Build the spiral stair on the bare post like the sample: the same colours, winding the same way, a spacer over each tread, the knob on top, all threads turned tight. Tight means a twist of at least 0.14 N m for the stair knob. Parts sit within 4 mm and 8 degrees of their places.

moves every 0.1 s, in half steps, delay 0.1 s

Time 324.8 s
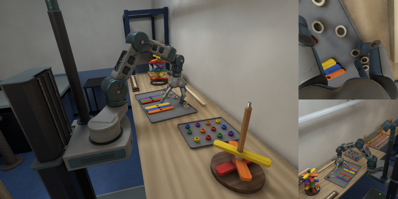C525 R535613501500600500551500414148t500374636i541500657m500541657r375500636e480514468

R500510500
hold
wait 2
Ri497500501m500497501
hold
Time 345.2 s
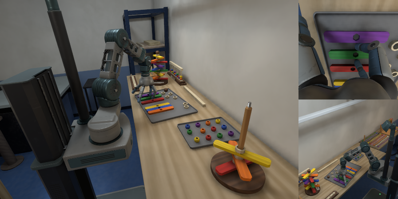C525 R484615526500600500589500455148t500374636i539500658m500541657r374500636e453509475

hold
Ri496500501m500496501
hold
Ri496500501m500496501
Ri496500501m500496501
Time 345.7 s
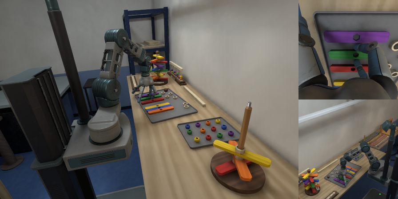C525 R484615526500600500589500455146t500374636i536500659m500538658r374500636e453509475

Ri496500501m500496501
Ri496500501m500496501
Ri496500501m500496501
Ri496500501m500496501
Rm500496501
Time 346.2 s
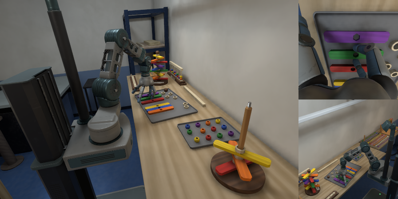C525 R484615526500600500589500455141t500374636i532500661m500534660r374500636e453509475

Ri496500501
Rm500496501
hold
Ri496500501
Rm500496501
hold
Ri497500500m500494500
Rm500492498
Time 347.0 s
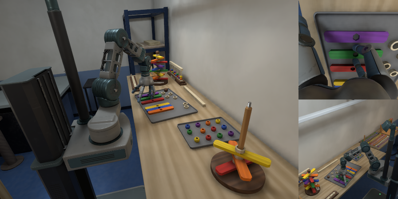C525 R484615526500600500589500455141t500374636i531500664m500533664r374500636e453509475

Rm500491498
R501502498
Rm500493498
R500500500
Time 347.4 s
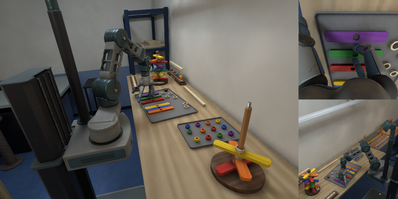C525 R484615526500600500589500455139t500374636i531500664m500532664r374500636e453509475

hold
R500498500
R500494500
R500486500
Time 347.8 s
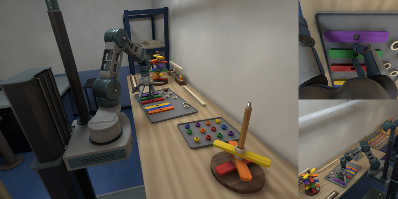C525 R484614526500600500589500455139t500374636i532500664m500531663r374500636e453509475

R500482500i495500499
R500482500m500495499
R501488498
hold
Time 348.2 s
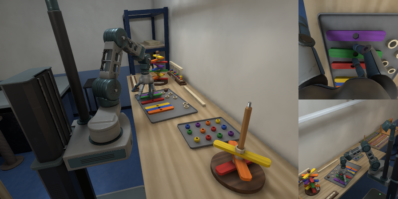C525 R484611526500600500589500455139t500374636i533500664m500531663r374500636e452508474

R502498501
hold
hold
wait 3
R502484496
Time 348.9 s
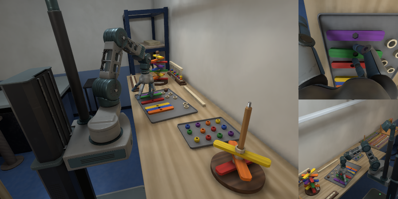C525 R484611526500600500589500455139t500374636i533500664m500531663r374500636e452508473

R502466490
R513454468
R527454444
R539456421
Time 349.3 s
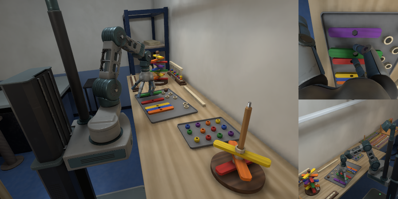C525 R485605523500600500589500455139t500374636i533500664m500531663r374500636e451506469

R545458410
R545460406
R545462404
R545462404
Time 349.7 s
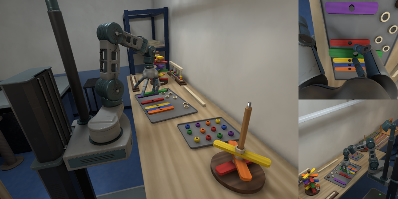C525 R494596506500600501589500455139t500374636i533500664m500531663r374500636e449501457

R545460404
R545460406
R546460407
R547462405e492502480
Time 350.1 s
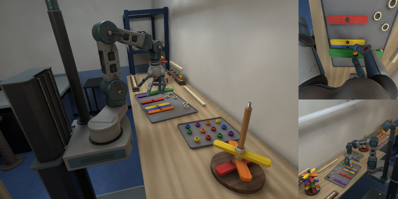C525 R503588486500600501589500455139t500374636i533500664m500531663r374500636e446500447

R547462405
R545460404
R547460405
R547460405
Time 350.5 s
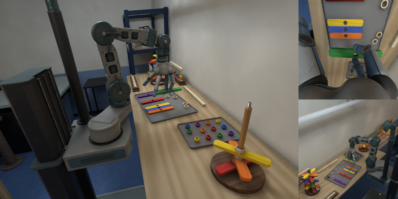C525 R512580466500600500589500455139t500374636i533500664m500531663r374500636e445501443

R546460407
R545462406
R545462404
R547462405
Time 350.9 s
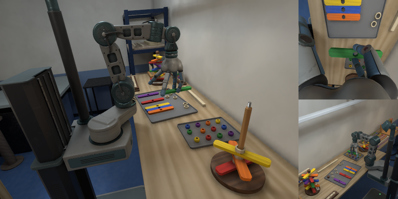C525 R522572447500600500589500455139t500374636i533500664m500531663r374500636e450501440

R547462405
R546462407
R546460407
R546462407
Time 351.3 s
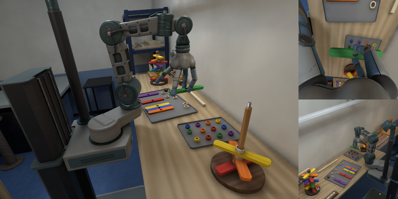C525 R531563427500600500589500455139t500374636i533500664m500531663r374500636e460501437

R545462406
R545462406
R545462406
R547462405
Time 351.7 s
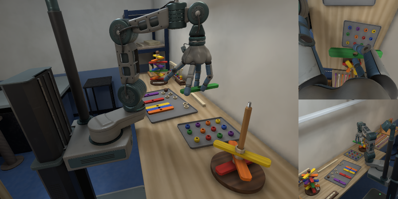C525 R541555407500600500589500455139t500374636i533500664m500531663r374500636e473500429

R545462404
R545464404
R545466404
R546472402
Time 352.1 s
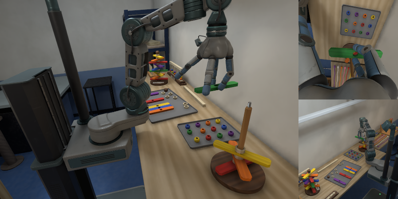C525 R550547387500600500589500455139t500374636i533500664m500531663r374500636e487501416

R547480401
R550488400
R549496401
R544502412
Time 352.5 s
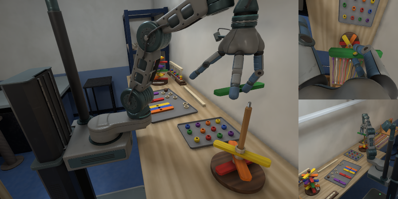C525 R560542367499600500589500455139t500374636i533500664m500531663r374500636e503506399

R535506426
R525506448
R515506467
R509502486
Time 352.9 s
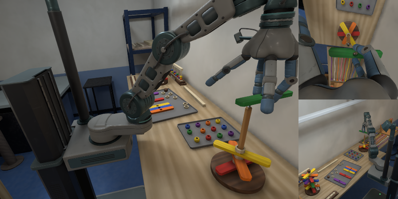C525 R567543351500600500589500455139t500374636i533500664m500531663r374500636e514514383

hold
hold
R500500500
hold
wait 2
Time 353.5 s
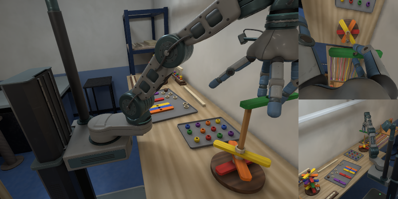C525 R568543349500600500589500455139t500374636i533500664m500531663r374500636e515515381

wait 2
R488502507500498500500
R476504517500496500500
R463502527500494500500
R460506528500492500500
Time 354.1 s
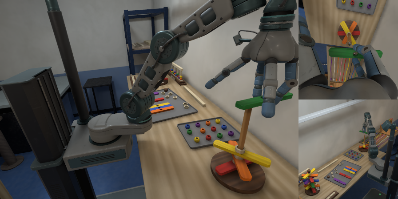C525 R565544351500600500590500457139t500374636i533500664m500531663r374500636e512513384

R469518519
R481526511
R494528504500498500500
R500524500
